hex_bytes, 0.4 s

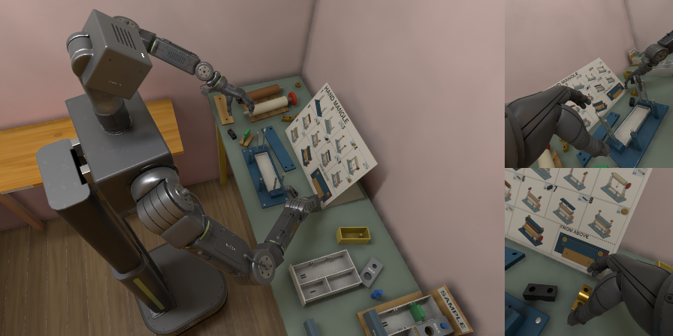R 246 1153 610, -13 90 42, 95 0 30, 74, tips 13 -4 105, 20 83 105, 5 83 105, -8 34 55, -18 33 50. L -12 958 889, 26 90 -34, -95 30 8, 72, tips 13 3 104, 20 -81 106, 5 -82 106, -8 -34 55, -18 -33 50. Base. Camera 2050, 3 83 55, 100 -3 0

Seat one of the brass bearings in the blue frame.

7EB8067FF80080080013D80080080080080080080080080080080080080080080080B7F08058008008001B1800800800800800800800800800800800800800800800800800800
